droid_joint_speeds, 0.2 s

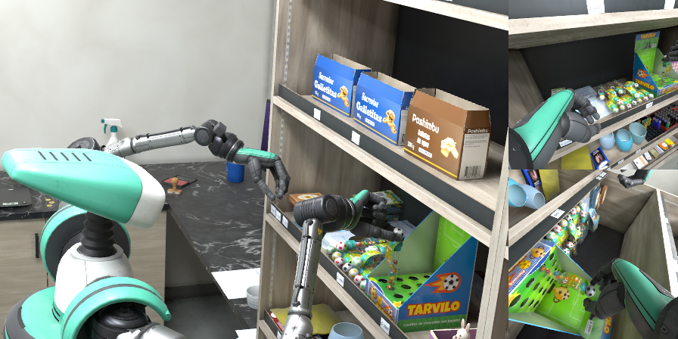R joints 86 51 -40 109 64 -67 -51, 569 -188 171, 91 -23 -34, 24 97 -1, 16, tips 15 26 124, 16 69 126, 7 43 74, -9 40 66, -21 39 59. L joints -9 109 42 113 117 -45 38, 472 197 124, 19 -55 -81, -95 10 -30, 5, tips 15 -37 125, 21 -57 125, 4 -57 125, -13 -57 122, -28 -60 109. Torso joints 308. Base. Camera -201 -1465 745, 33 89 -30, 94 -33 5

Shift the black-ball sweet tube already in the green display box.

[0.00, -0.02, -0.01, -0.03, -0.01, 0.01, -0.01, 0.83, 0.000, 0.000, 0.000, 0.000, 0.000, 0.000, 0.000, 0.000, 0.000, 0.000, 0.000, 0.000, 0.000, 0.000, 0.000, 0.00, 0.00, 0.00, 0.00, 0.00, 0.00, 0.00, 0.94, 0.000, 0.000, 0.000, 0.000, 0.000, 0.000, 0.000, 0.000, 0.000, 0.000, 0.000, 0.000, 0.000, 0.000, 0.000, 0.000, 0.000, 0.000, 0.00]
